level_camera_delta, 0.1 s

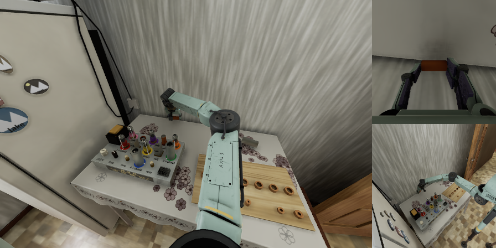R -77 503 728, 6 87 50, -99 0 11, 57. Base. Head 20 38. Camera 566, 0 62 79, 100 0 0

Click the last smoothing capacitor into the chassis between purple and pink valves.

R521491480499519501494 B500500500
